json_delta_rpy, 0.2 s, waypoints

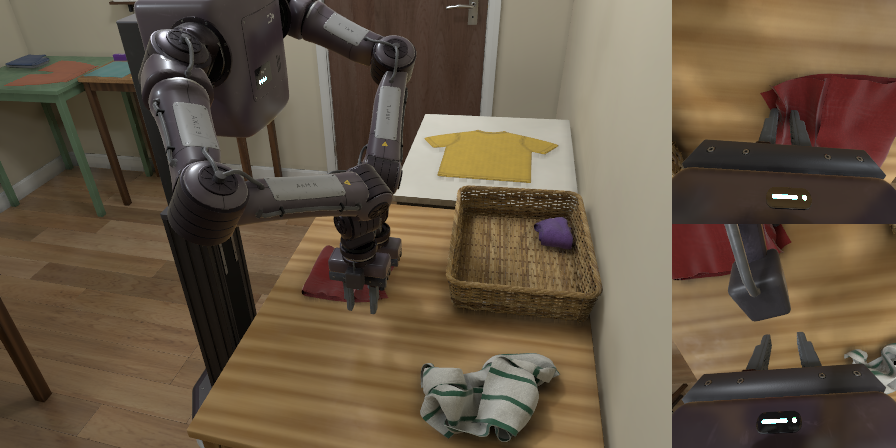R 370 -213 87, 0 0 -100, 100 0 0, 36. L 358 -55 14, 0 0 -100, -100 0 0, 17. Base. Camera 620 -1000 820, -29 79 -54, 95 30 -8

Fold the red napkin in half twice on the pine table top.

{"right": {"position": {"x": 0.1, "y": 0.0, "z": 0.1}}, "left": {"position": {"x": -4.4, "y": 0.0, "z": -0.7}, "rotation": {"roll": -0.1, "pitch": -0.2, "yaw": 0.0}, "grip": 0.03}, "base": {"forward": 0.1, "left": -0.6, "turn_left": 0.0}}
